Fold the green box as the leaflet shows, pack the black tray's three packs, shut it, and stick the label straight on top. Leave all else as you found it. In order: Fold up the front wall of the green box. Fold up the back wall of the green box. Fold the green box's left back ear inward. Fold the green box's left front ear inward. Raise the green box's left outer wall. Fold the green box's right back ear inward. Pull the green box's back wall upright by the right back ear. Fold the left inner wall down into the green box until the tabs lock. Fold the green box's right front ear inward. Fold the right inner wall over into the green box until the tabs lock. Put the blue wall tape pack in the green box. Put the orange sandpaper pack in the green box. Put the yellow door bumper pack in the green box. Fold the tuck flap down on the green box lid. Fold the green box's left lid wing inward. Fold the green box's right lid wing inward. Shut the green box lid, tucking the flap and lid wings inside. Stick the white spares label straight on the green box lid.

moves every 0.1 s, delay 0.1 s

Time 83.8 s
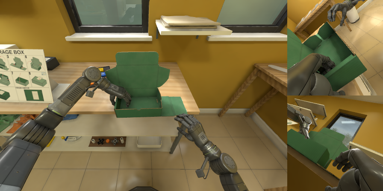C545 R544627318452535580480406529051t515514624i521580625m504580625r487580622l473582609e578633198 L468619349503600500400503501052t515486625i521418625m504421625r487419622l473418610e407591288 E500535

R493544496508507508500e445511498 Li500510500m500488503
R493541501505504504500e465508507 Li500510500
R494532504
R496518504
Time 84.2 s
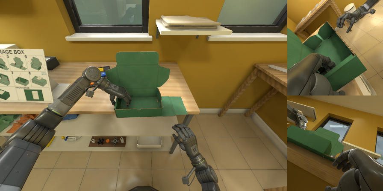C545 R542640317455524586489403521051t515514624i521580625m504580625r487580622l473582609e563636198 L469619349503600500400503501051t515486625i521420626m504420625r487419622l473418610e407591288 E500535

hold
Li500509499
R500500501
Lm501493502
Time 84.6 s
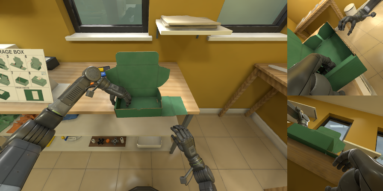C545 R542644318455524586489403521051t515514624i521580625m504580625r487580622l473582609e561637200 L469619349503600501400503501052t515486625i521424625m504415626r487419622l473418610e407591288 E500535

Lm501496502
Li499504499m501498502
R500501501 Li499503499m501499502
Li499501500m501501502
Li500498500m501502502
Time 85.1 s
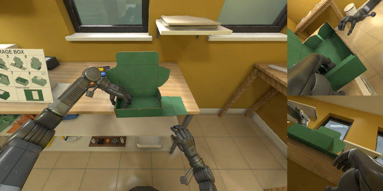C545 R542644318455525586488403522051t515514624i521580625m504580625r487580622l473582609e561637200 L469619349503600501400503501051t515486625i521427625m504414625r487419622l473418610e407591288 E500535

Li500497500m501504502
Li500495501m501505502
Li500495501m501506502
R500501505 Li500495501m500507502
R503501514500498500500 Li500494501m500508502
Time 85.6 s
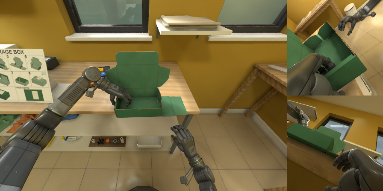C545 R542644318455524586488403522051t515514624i521580625m504580625r487580622l473582609e561637200 L469619349503600501400503501052t515486625i521425625m504414625r487419622l473418610e407591288 E500535

R504501524500497500500 Li500494500m501509501
R504501529500497500500 Li501494500m501510501
R501501527e508503526 Lm501511501
R500500521 Lm501511501
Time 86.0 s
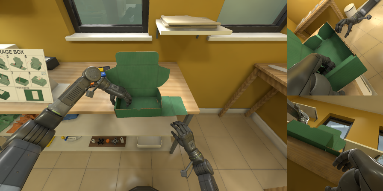C545 R543644325452524584488403521051t515514624i521580625m504580625r487580622l473582609e563638208 L469619349504600501400504502054t515486625i521420625m504416625r487419622l473418610e406591288 E500535

R500497514 Li500499500m501511501
R500492507499499499500 Li500502500m501511501
R502483503497498498500 Lm501512501
R505475500494496496500 Lm501512500
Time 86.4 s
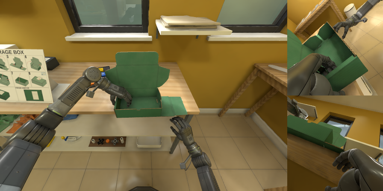C545 R543643331451525584488403521051t515514624i521580625m504580625r487580622l473582609e565639214 L469619349504600501400504502054t515486625i521418625m504417626r487419622l473418610e407591288 E500535

R507469500491494494500
R507464500487490490500 Lm500513500
R507460503483486486500m499500500r500507501l498504500e594461520 Li500501500
R507462508481483484500r500508501e598446538
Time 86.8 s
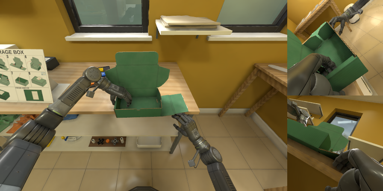C545 R545633331447538576478408531050t515514624i521580625m505579625r488575621l475579609e583634213 L469619349504600501400504502052t515486625i521420625m504418625r487419622l473418610e407591288 E500535

R506463512482482483500e585435551 Li499500500m501511500
R505465515483482482500m500502500r499506501e567431558
R503466515485482482500r499500500l500499500 Lm501506500
R499468513487485484500m500503500r500498500 Lm501503501
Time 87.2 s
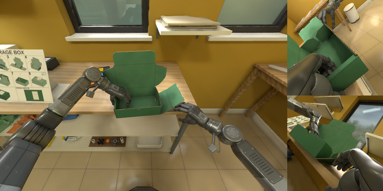C545 R548618333445570546445428543050t515514624i521580625m504578625r488583622l472583609e621605236 L469619349503600501400503502048t515487625i520421625m504426625r487419622l473418610e406591288 E500535

R493467510489488486500 Li501499501m501501501
R487468507492491489500 Lt500499499m501499501
R483469506494492491500 Lm501497501
R478473506495490492500 Li502500501m500495501
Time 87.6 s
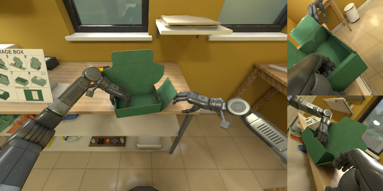C545 R545606336453584527427446542051t515514624i521580625m504580625r488581622l473582609e623594251 L468619349503600500400503501048t515487624i520420625m505428625r487419622l473418610e406591288 E500535

R476476508496487492500m500502501 Li502500501m500494501
R474482511497483493500m500501501 Lt499499500m500493501
R472488514498480494500 Li503500501m500492502
R472494515499479495500i499501501m500498500 Lt500500501m500492502
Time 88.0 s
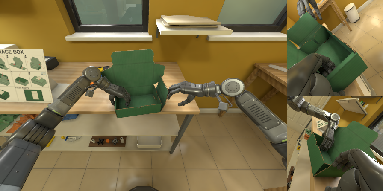C545 R538599339458589516416455532051t515514624i522579625m504582626r488581622l473582609e617592264 L468619349503600500400503501049t515486624i520420625m505425625r487419622l473418610e406591288 E500535

R474497515499480495500i499502501 Li503501501
R478501514499483495500 Lm499492501
R479505513500487495500 Lm499492501
R481511512500492494500i500507500 Lm499492502
